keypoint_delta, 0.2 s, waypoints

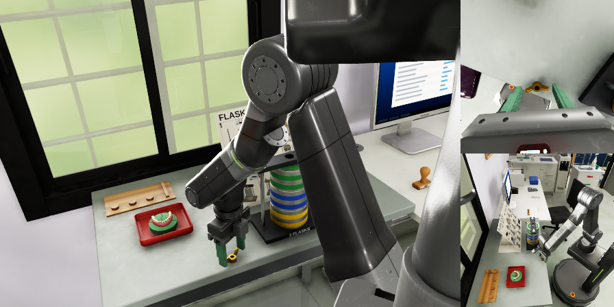R -38 659 690, 0 100 0, 62 0 79, 62. Camera 684, -3 48 88, 100 7 0

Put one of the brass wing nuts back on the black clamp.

R499504499521500527481499477
